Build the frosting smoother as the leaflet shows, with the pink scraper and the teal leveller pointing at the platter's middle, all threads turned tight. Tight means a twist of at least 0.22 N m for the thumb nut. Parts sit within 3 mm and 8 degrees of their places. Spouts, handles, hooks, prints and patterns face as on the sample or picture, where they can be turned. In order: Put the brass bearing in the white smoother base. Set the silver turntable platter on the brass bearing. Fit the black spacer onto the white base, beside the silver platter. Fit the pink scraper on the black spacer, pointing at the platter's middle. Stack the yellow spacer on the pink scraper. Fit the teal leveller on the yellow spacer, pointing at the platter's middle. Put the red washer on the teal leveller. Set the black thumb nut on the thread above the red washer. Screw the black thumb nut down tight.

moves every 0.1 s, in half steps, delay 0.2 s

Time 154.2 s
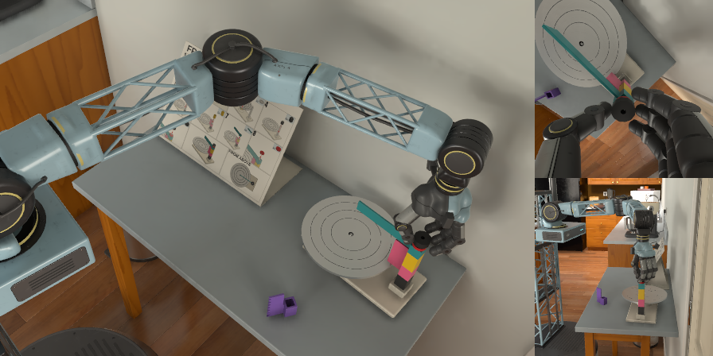C548 R603743426500600500600500503037t500469676i530520676m500529679r470520676e496670473

R500498502502422500500t500496500i500509501m500503500r500509501
R500498500500422498500t500500501i500505501r500505501e500496502
R500500500500422498500
R498500500500426500500t500502500
R499502498500434500500
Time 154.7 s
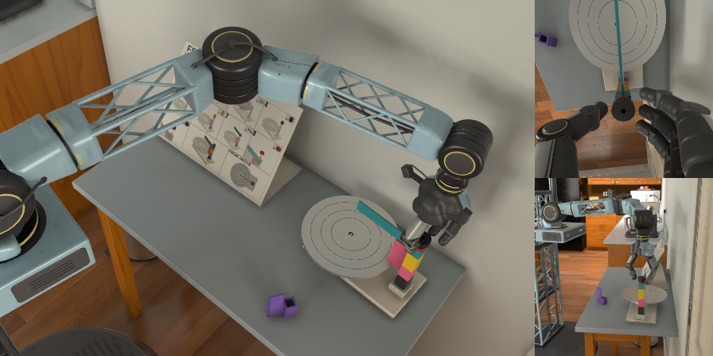C548 R603743427500600500574500567049t500462676i530533678m500534678r470533678e496669473

R498510500500448500500
R500520502500458500500
R500522502500462500500
R500520500500464500500
R500510500500470500500
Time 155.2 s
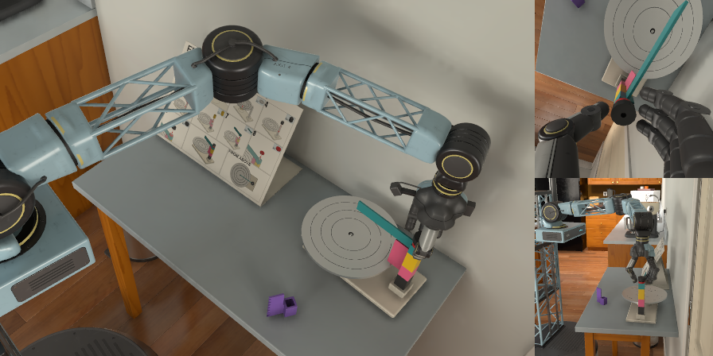C548 R602746427500600500530500595047t500464676i530534678m500535678r470533678e496668473

R500504500500476500500r500501500
R498500500500484500500
R498498500500492500500
R500490500
R498484500500498500500e497500503
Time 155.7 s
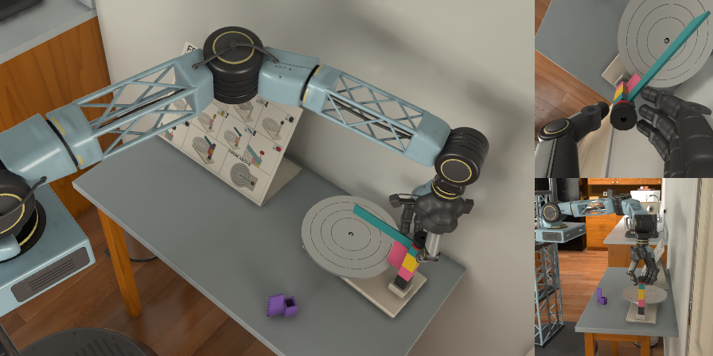C548 R602748427500600500508500600047t500464676i530535678m500535678r470534678e496668472

R499478498500492500500
R500480500500484500500
R502484500500470500500
R500494500500456500500
R498500500500440500500e497452489
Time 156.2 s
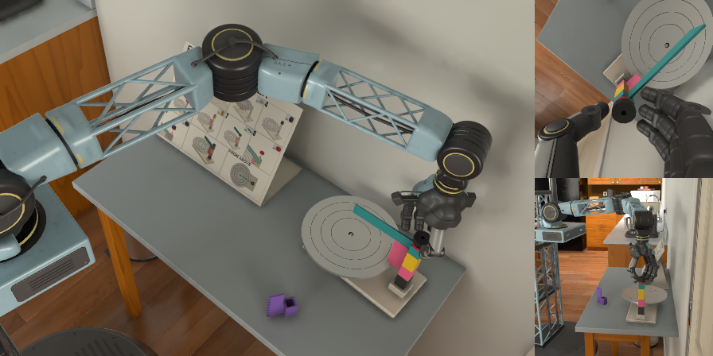C548 R602743427500600500498500600047t500464676i530534678m500535678r470534678e496667472

R498500500500424500500e498418475
R500494500500416498500
R500496500500416498500
R500502502500416500500
R500500500500416500500
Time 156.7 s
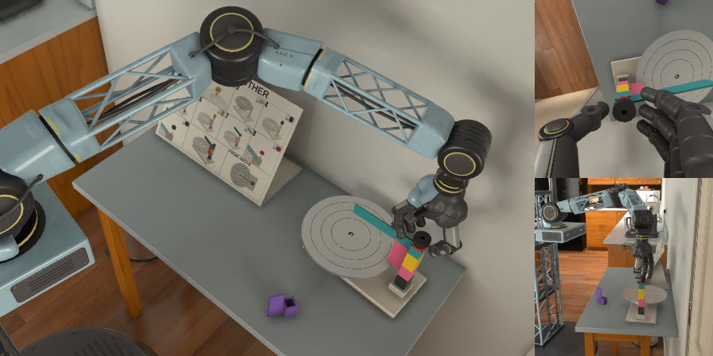C548 R602743426500600500438500579047t500464676i530534678m500535678r470534678e496655469

R499498498500416500500
R500498500500416500500
R500500500500416500500
R500500498500416500500
R499500498500414500500
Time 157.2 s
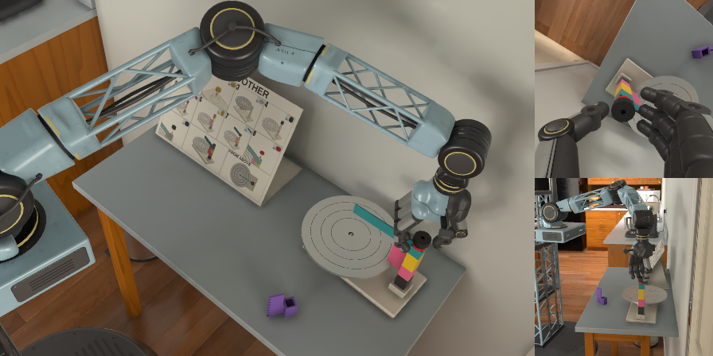C548 R602743427500600500401500511047t500464676i530534678m500535678r470534678e496651466

R500498500500414498500
R500500500500416498500
R500500500500416500500
R500498500500416500500
R500498500500416500500
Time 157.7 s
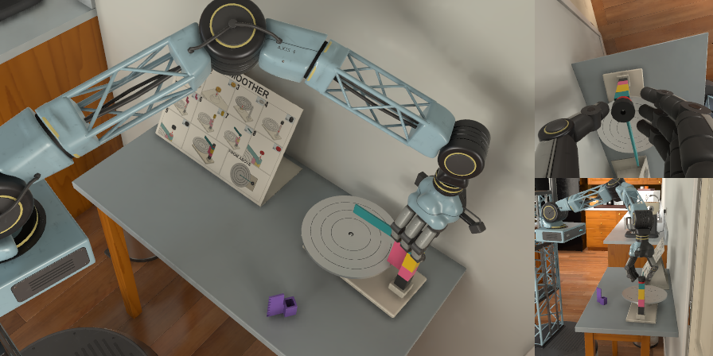C548 R602743426500600500422500437047t500464676i530534678m500535678r470534678e496645463

R500498498500418500500
R500500498500426500500
R500500500500440500500
R500500502502468500500
hold
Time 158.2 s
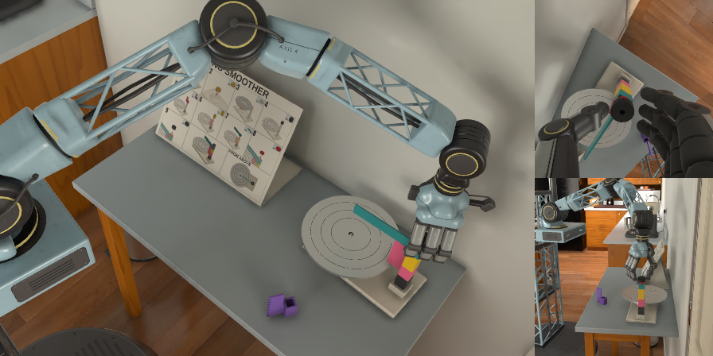C548 R602743426500600500485500401047t500464676i530534678m500535678r470534678e496641459

R500500498500500500500
hold
Rt500502500i500497500m500498500r500498500
R498498500500502500500t500506500i500494500m500494500r500495500
R498498500500506500500t500509500i500491500m500491500r500491500
R500500500500514500500t500511500i500489500m500489500r500489500
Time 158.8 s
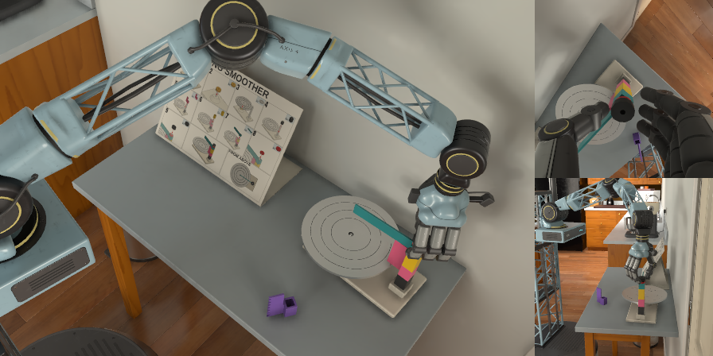C548 R602743426500600500494500400047t500464676i530534678m500534678r470534678e497640458

R500500500500526500500t500501500i500489500m500489500r500488500
R500500498500544500500t500503499i500500499m500501500r500501500
R499502498500562500500t500510496i500499498m500497498r500501499
R500502500500576500500t500520493i500497498m500494497r500498498
R500500498498584500500t500521492i500494497m500492496r500494497e499528522
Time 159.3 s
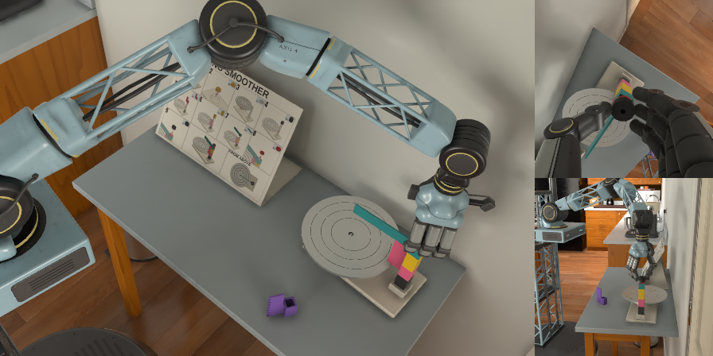C548 R602743426500600500474500403034t500469676i530521678m500526679r470521678e496641460

R499500498500586502500t500521493i500493498m500488497r500492498
R497500495500586502500m500486496
R497498495500588500500i500497500
R495498495498588500500
R495500497500588500500
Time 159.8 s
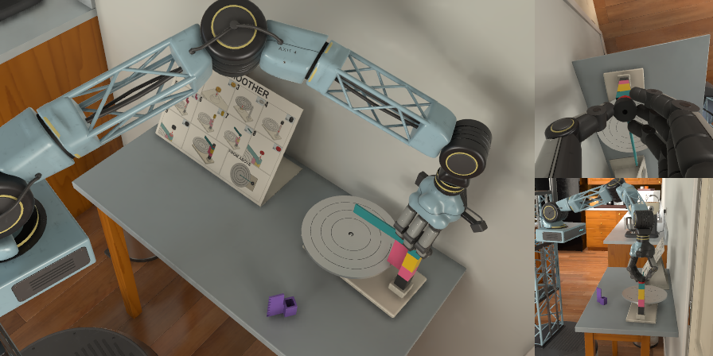C548 R603743427500600500415500447031t500474675i530516675m500528678r470517675e496647464

R495500497500586500500
R495498497500584500500
R494500499500584502500
R494500499500584502500
R496500499500584500500
